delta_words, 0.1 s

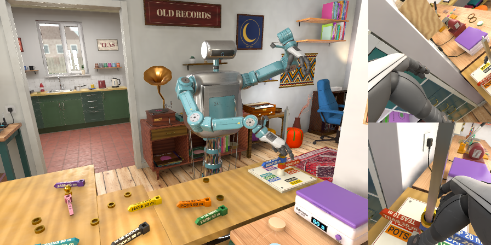R 467 438 975, 50 83 23, 41 0 -91, 57, tips 17 -1 124, 14 98 124, 6 44 74. L 594 64 1183, 0 100 0, -41 0 91, 96, tips 15 12 123, 21 -106 124, 4 -106 125. Base. Camera 559, -1 26 97, 100 3 0

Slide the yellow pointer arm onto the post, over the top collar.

R right 0 open 13t500489499i502506500m500500500 B500500500
